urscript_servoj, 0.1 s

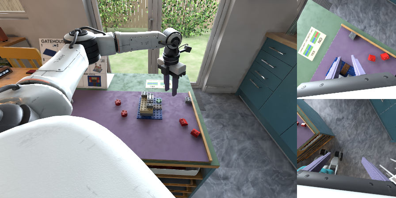R joints 134 55 -95 105 -57 112 -125, 360 -270 347, 0 0 -100, 0 -100 0, 128. L joints 96 55 -96 80 -89 81 19, 560 373 105, 14 -2 -99, -10 -100 0, 41. Torso joints 305. Base. Head 48 41. Camera 126 63 502, 51 56 -66, 74 -67 0
servoj([2.3330, 0.9653, -1.6618, 1.8307, -0.9888, 1.9613, -2.1781]) # right
rq_move(0) # right
servoj([1.6698, 0.9612, -1.6823, 1.3908, -1.5497, 1.4192, 0.3307]) # left
rq_move(172) # left
set_torso([0.305])
set_base([0.000, 0.000, 0.0000])
set_head([0.8369, 0.7151])

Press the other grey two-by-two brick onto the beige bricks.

servoj([2.3339, 0.9637, -1.6613, 1.8265, -0.9874, 1.9635, -2.1795]) # right
servoj([1.6410, 0.8626, -1.6863, 1.2260, -1.4782, 1.3225, -0.1454]) # left
set_torso([0.304])
set_head([0.8355, 0.7149])
